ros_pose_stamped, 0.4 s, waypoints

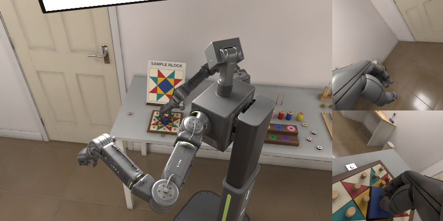R 438 -72 35, 0 0 -100, 71 71 0, 5, tips 13 29 104, 19 46 105, 6 48 105, -8 35 49, -18 34 45. L 360 520 248, 1 0 -100, -98 -21 -1, 17, tips 13 -25 104, 20 -54 105, 5 -54 105, -8 -33 56, -18 -33 50. Base. Camera -379 920 1200, 48 -59 -65, -78 -63 -1
right_pose: {position: {x: 0.4378, y: -0.0724, z: 0.0350}, orientation: {x: -0.382, y: -0.924, z: -0.001, w: 0.002}}
right_gripper: {position: 0.0049}
right_thumb: {thumb_x: 0.0129, thumb_y: 0.0294, thumb_z: 0.1042}
right_index: {index_x: 0.0191, index_y: 0.0458, index_z: 0.1047}
right_middle: {middle_x: 0.0057, middle_y: 0.0481, middle_z: 0.1047}
right_ring: {ring_x: -0.0080, ring_y: 0.0354, ring_z: 0.0492}
right_little: {little_x: -0.0179, little_y: 0.0341, little_z: 0.0445}
left_pose: {position: {x: 0.3600, y: 0.5202, z: 0.2475}, orientation: {x: -0.777, y: 0.629, z: -0.002, w: 0.002}}
left_gripper: {position: 0.0169}
left_thumb: {thumb_x: 0.0129, thumb_y: -0.0246, thumb_z: 0.1045}
left_index: {index_x: 0.0195, index_y: -0.0540, index_z: 0.1054}
left_middle: {middle_x: 0.0052, middle_y: -0.0543, middle_z: 0.1053}
left_ring: {ring_x: -0.0084, ring_y: -0.0333, ring_z: 0.0558}
left_little: {little_x: -0.0181, little_y: -0.0327, little_z: 0.0500}
base: {forward: 0.0000, left: 0.0000, turn_left: 0.000}

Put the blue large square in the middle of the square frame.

right_pose: {position: {x: 0.4379, y: -0.0719, z: 0.0282}, orientation: {x: -0.383, y: -0.924, z: -0.001, w: 0.001}}
right_gripper: {position: 0.0000}
right_thumb: {thumb_x: 0.0131, thumb_y: 0.0352, thumb_z: 0.1026}
right_index: {index_x: 0.0189, index_y: 0.0452, index_z: 0.1045}
right_middle: {middle_x: 0.0053, middle_y: 0.0432, middle_z: 0.1023}
right_ring: {ring_x: -0.0081, ring_y: 0.0355, ring_z: 0.0491}
right_little: {little_x: -0.0173, little_y: 0.0341, little_z: 0.0451}
left_pose: {position: {x: 0.3602, y: 0.5203, z: 0.2474}, orientation: {x: -0.777, y: 0.629, z: -0.002, w: 0.002}}
left_thumb: {thumb_x: 0.0127, thumb_y: -0.0241, thumb_z: 0.1045}
left_index: {index_x: 0.0195, index_y: -0.0546, index_z: 0.1055}
left_ring: {ring_x: -0.0085, ring_y: -0.0333, ring_z: 0.0558}
left_little: {little_x: -0.0177, little_y: -0.0332, little_z: 0.0497}
base: {forward: 0.0000, left: -0.0002, turn_left: 0.000}
